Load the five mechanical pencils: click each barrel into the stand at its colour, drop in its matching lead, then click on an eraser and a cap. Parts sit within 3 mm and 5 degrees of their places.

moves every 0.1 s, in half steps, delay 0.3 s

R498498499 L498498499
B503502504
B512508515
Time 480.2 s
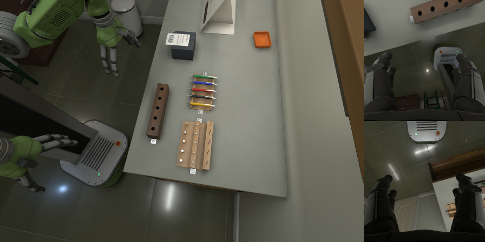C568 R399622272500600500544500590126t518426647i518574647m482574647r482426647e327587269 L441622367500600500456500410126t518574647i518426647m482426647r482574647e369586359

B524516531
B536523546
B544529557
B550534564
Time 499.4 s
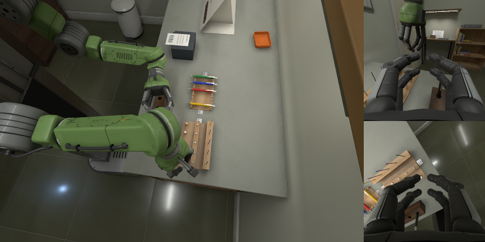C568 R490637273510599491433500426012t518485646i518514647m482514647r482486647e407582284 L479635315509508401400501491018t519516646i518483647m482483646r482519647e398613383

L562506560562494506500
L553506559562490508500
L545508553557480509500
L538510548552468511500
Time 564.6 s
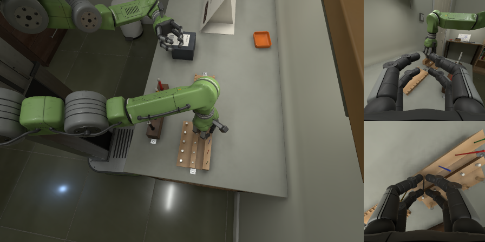C568 R517663307510599491433500426001t518491646i518509647m482508647r482492647e435595297 L488631391543500410410500457018t518517647i518483647m482483647r482517646e406602400

Rt500500499
hold
Rm500497499r500503499
Ri500498500
R496494498
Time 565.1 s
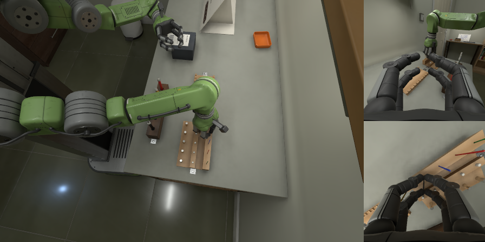C568 R517663307510599491433500426000t518492646i518508646m482507647r482493647e435595297 L488631391543500410410499457018t518517647i518483647m482483647r482517646e406602400

R498490499
R498482499
R498472499i500499499
R496466498
R498460499
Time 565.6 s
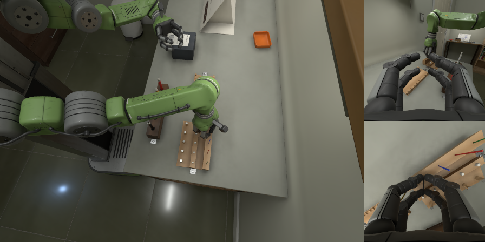C568 R517662307510599491433500426000t518492646i518507647m482507647r482493647e434595297 L488631391543500410410500457018t518517647i518483647m482483647r482517646e406602400

R499460497
R499458497
R497472497
hold
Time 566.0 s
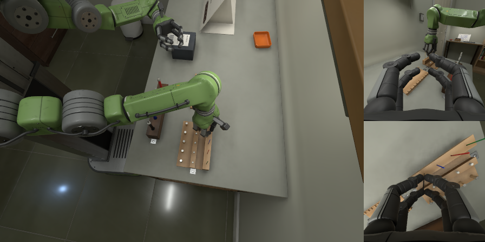C568 R517655307511599491433500426000t518492646i518507646m482507647r482493647e434593297 L488631391543500410410500457018t518517647i518483647m482483647r482517646e406602400

hold
R498500499
hold
hold
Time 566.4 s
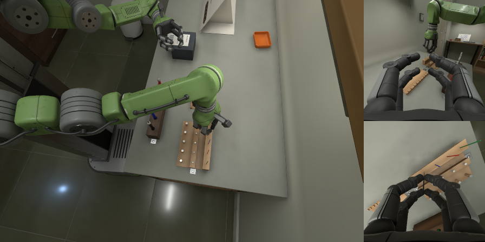C568 R517650307510599491433500426000t518492646i518507646m482507647r482493647e434592297 L488631391543500410410500457018t518517647i518483647m482483647r482517646e406602400

R498482499
R498466499
R498456499
R492452499
R474440500
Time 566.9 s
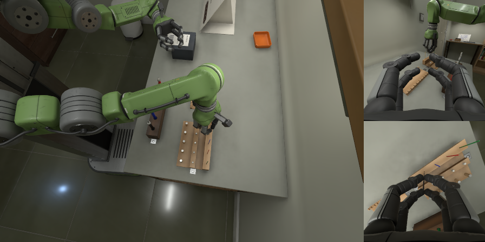C568 R517647307511599491433500426000t518492646i518507646m482507647r482493647e435591297 L488631391543500410410499457018t518517647i518483647m482483647r482517646e406602400

R451430503e470494500
R423434509e449504498 Le500504500
R402446511
R389462512
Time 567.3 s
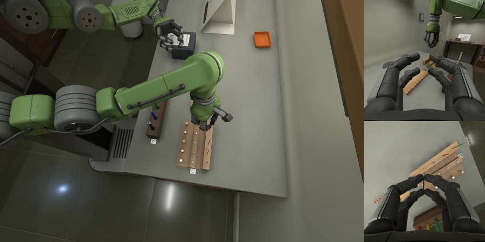C568 R512636308511599491433501426000t518492646i518508646m482507647r482493647e431589297 L488631391543500410410499457018t518517647i518483647m482483647r482517646e406602400

R384472513
R384480513
R387486512
R393490512
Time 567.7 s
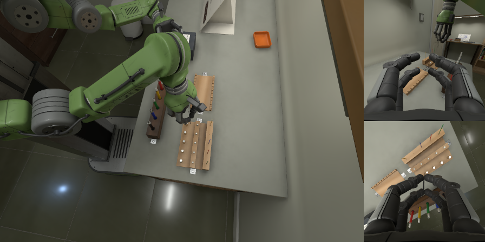C568 R491626310512599491433501426000t518492646i518508646m482507647r482493647e414591295 L488630391543500410410500457018t518517647i518483647m482483647r482517646e406602400

R402496511
R418500509
R432502507
R448504505
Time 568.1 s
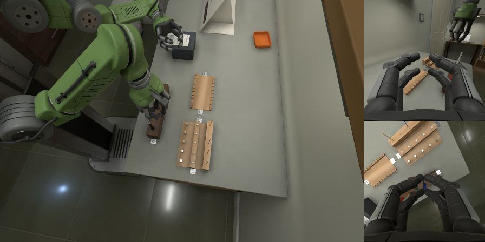C568 R470624313512599491433501426000t518492646i518508646m482507647r482493647e396591292 L488630391543500410410500457018t518517647i518483647m482483647r482517646e406602400

R462506504
R480504502
R491500501
hold
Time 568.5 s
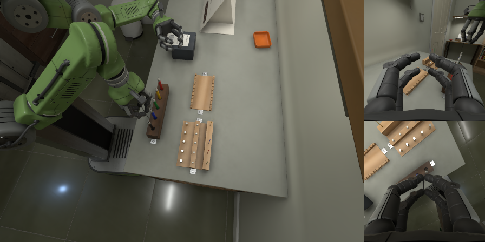C568 R459625315511599491433501426000t518492646i518508646m482507647r482493647e388592289 L488631391543500410410500457018t518517647i518483647m482483647r482517646e407602400

hold
hold
R499504493
R502510490
R501516492
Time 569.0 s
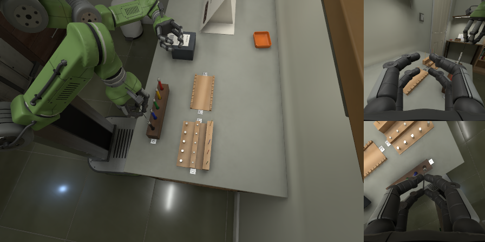C568 R458625315510599491433500426000t518492646i518508646m482507647r482493647e388592289 L488631391543500410410499457018t518517647i518483647m482483647r482517646e406602400

R500518494
R499520497
R498522499
R496530498
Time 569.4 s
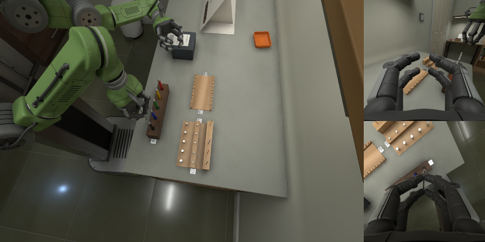C568 R458627314510599491433500426000t518492646i518508646m482507647r482493647e387594288 L488631391543500410410500457018t518517647i518483647m482483647r482517646e406602400

R496536498
R499534497
R498528499
hold
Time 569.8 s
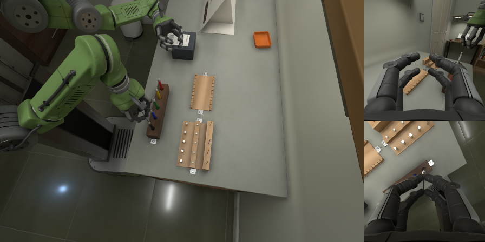C568 R458633313510599491433500426000t518492646i518508646m482507647r482493647e387598288 L488631391543500410410500457018t518517647i518483647m482483647r482517646e406602400

R498504499
hold
hold
hold
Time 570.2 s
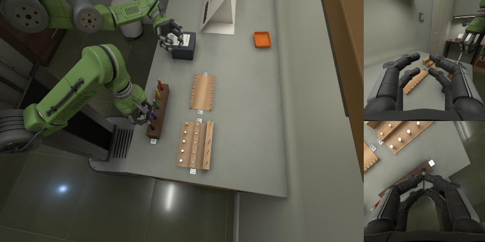C568 R459637314510599491433500426000t518492646i518508646m482507647r482493647e386600288 L488631391543500410410500457018t518517647i518483647m482483647r482517646e406602400

R497494497m500499499r500501499
R502488496t501500500i500499500m500499500r500501500
R523484492t500499500i500501500m500501500r500499500
R549482486t500498500i500502500m500502500r500498500
R578486478t500497500i500503500m500503500r500497500
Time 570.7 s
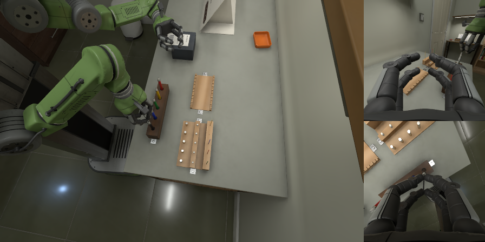C568 R459637313510599491433500426000t518492646i518508646m482507647r482493647e386600288 L488631391543500410410500457018t518517647i518483647m482483647r482517646e406602400

R598492472t500495500i500506500m500507499r500493499
R609500467t500497500
R610504465t500498500
R607510466m500502500r500498500
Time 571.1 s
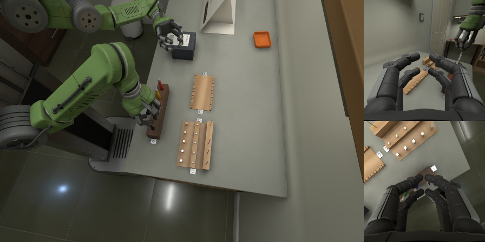C568 R471634310510599491433500426005t519489646i518510646m482509647r482491647e398597291 L488630391543500410410500457018t518517647i518483647m482483647r482517646e406602400

R605516466
R603526467
R598536467
R581554473
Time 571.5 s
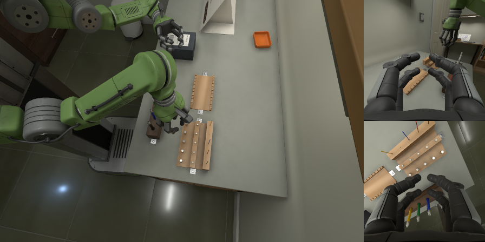C568 R493636304509599491433499426012t519486646i518514646m482514646r482486646e418595293 L488631391543500410410499457018t518517647i518483647m482483647r482517646e406602400

R560566480
R531566489
R509558495
R496554498
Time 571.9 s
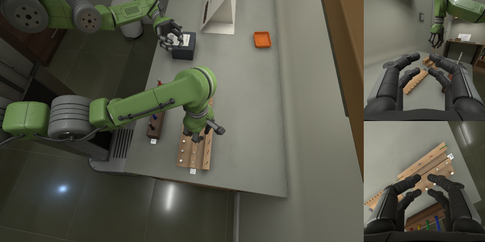C568 R512645298509599490433499426012t519486646i518514646m482514646r482486646e432593293 L488631391544500410410499456018t518517647i518483647m482483647r482517646e406602400

R496550500
R497542501
R498532499
R498518499
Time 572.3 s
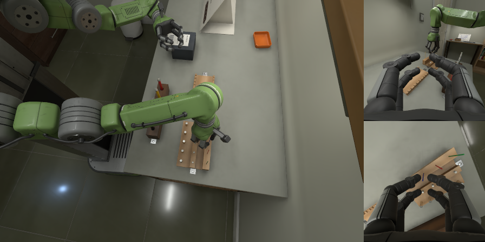C568 R515657297510599491433499426012t519486646i518514646m482514646r482486646e432596292 L488630391543500410410500457018t518517647i518483647m482483647r482517646e406602400

hold
hold
hold
hold
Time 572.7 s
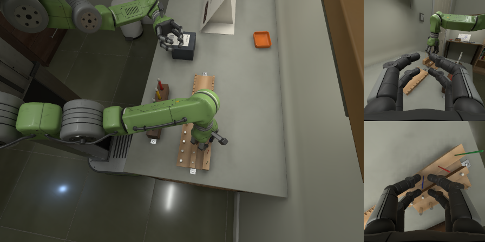C568 R515663297510599491433500426012t519486646i518514646m482514646r482486646e432598292 L488631391543500410410499457018t518517647i518483647m482483647r482517646e406602400

hold
Rt500502500i500498500m500498500r500502500
Rt500504500i500495500m500495500r500505500
Rt500504500
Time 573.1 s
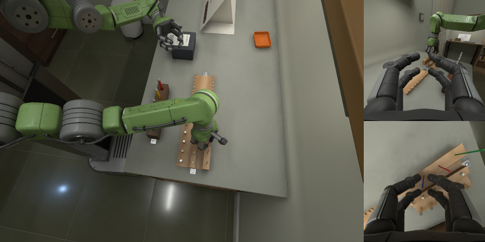C568 R515663297510599491433500426011t519487646i518514646m482514646r482486646e432598292 L488631391543500410410500457018t518517647i518483647m482483647r482517646e406602400

Rt500504500i500495500m500495500r500505500
Rt500504500i500495500m500495500r500505500
Rt500504500i500495500m500495500r500505500
Rt499500500i500499500m500498500r500502500
Ri500498499m500499499r500501499
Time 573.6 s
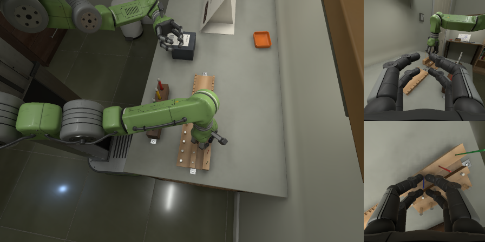C568 R515663297510599491433500426001t519492646i518508647m482508647r482492647e432598292 L488631391543500410410500457018t518517647i518483647m482483647r482517646e406602400

Rt500500499
Rt500503499i500497499m500498499r500502499
Ri500498499
Rt500502500
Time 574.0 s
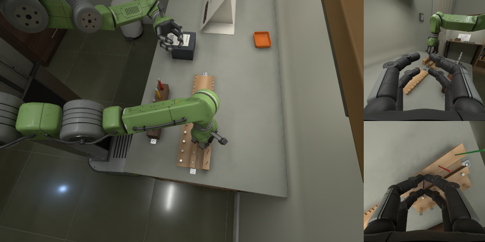C568 R515663297510599491433500426000t518491647i518507647m482507646r482493646e432598292 L488631391543500410410500457018t518517647i518483647m482483647r482517646e406602400

hold
hold
hold
R496494498
R496490498
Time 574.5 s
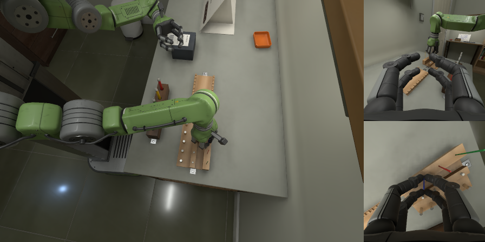C568 R515663297510599491433500426000t518492647i518507647m482507646r482493646e432598292 L488631391543500410410500457018t518517647i518483647m482483647r482517646e406602400

R498480499
R498472499
R498464499
R499460497
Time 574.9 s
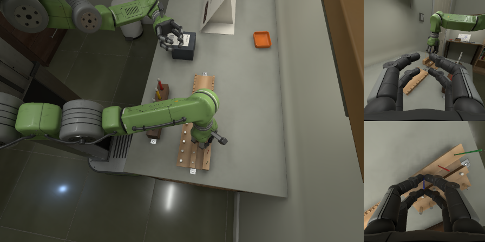C568 R515661297510599491433500426000t518492647i518507647m482507646r482493646e432598292 L488631391543500410410500457018t518517647i518483647m482483647r482517646e406602400

R499452497
R498444499
R496436498
R496432500
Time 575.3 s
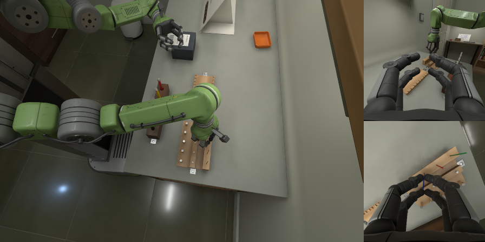C568 R515653297511599491433500426000t518492647i518507647m482507646r482493647e432595292 L488631391543500410410500457018t518517647i518483647m482483647r482517646e406602400

R481428509
R461430521
R441438534
R423450544
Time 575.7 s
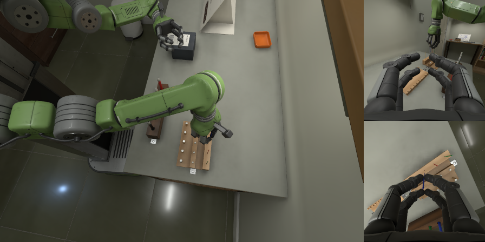C568 R514640298511599491433501426000t518492647i518507647m482507646r482493647e431591293 L488631391543500410410499457018t518517647i518483647m482483647r482517646e406602400

R415464549
R410472549
R409478551
R408482550
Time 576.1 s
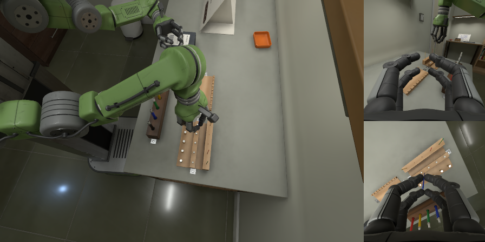C568 R500629306512599491433501426000t518492647i518507647m482507646r482493647e421591295 L488631391543500410410500457018t518517647i518483647m482483647r482517646e406602400

R408488549e436488502 Le500502500
R409492547e438486498 Le500504500
R415494543
R425498536
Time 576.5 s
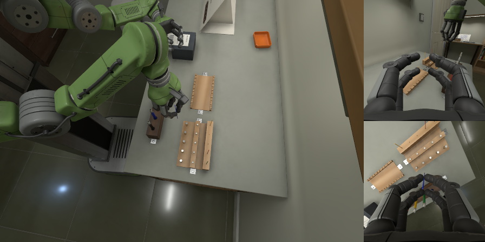C568 R482625317512599491433501426000t518492647i518507647m482507646r482493647e407591296 L488631391543500410410499457018t518517647i518483647m482483647r482517646e406602400

R436502528
R446504521
R458504513
R469504507
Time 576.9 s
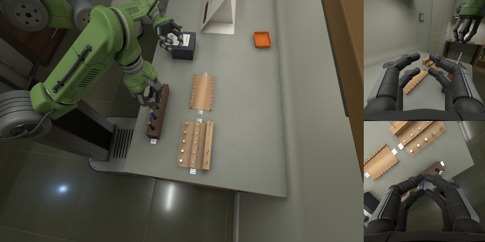C568 R466624324511599491433501426000t518492647i518507647m482507646r482493647e397590295 L488630391543500410410500457018t518517647i518483647m482483647r482517646e406603400

R481502503
hold
hold
hold
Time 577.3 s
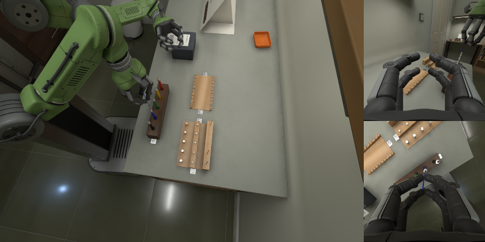C568 R460625327511599491433500426000t518492647i518507647m482507646r482493647e393590293 L488631391543500410410500457018t518517647i518483647m482483647r482517646e406603400

hold
R500504496
R503510493
R503516493500502500500
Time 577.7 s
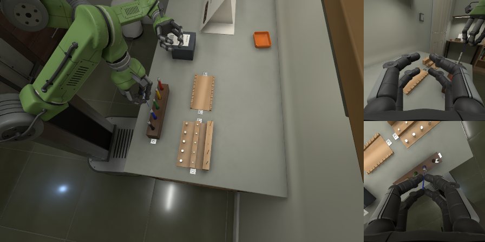C568 R460625327510599491433500426000t518492647i518507647m482507646r482493647e393590293 L488631391543500410410500457018t518517647i518483647m482483647r482517646e406603400

R500518496
R497520497500500500500
R496522498
R498530499e497514497
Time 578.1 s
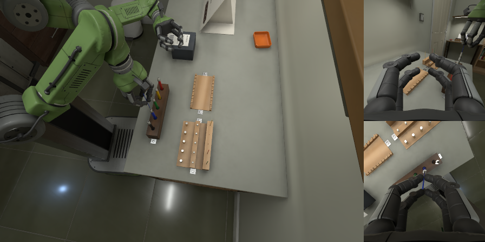C568 R461628326510599491432500427000t518492647i518507647m482507646r482493647e393592293 L488631391543500410410500457018t518517647i518483647m482483647r482517646e406603400

R498534499e495516496
R497534497e493516495 Le502500501
R497526497
R499516497
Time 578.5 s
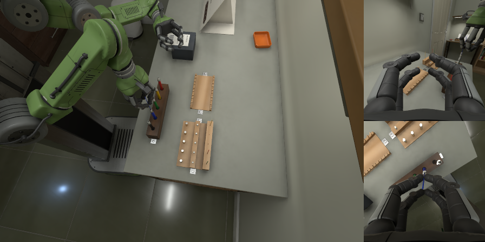C568 R461634326510599490432500426000t518492647i518507647m482507646r482493647e392595293 L488631391543500410410500457018t518517647i518483647m482483647r482517646e406603400

R498506499
hold
hold
R498492499i500499500m500499500r500501500
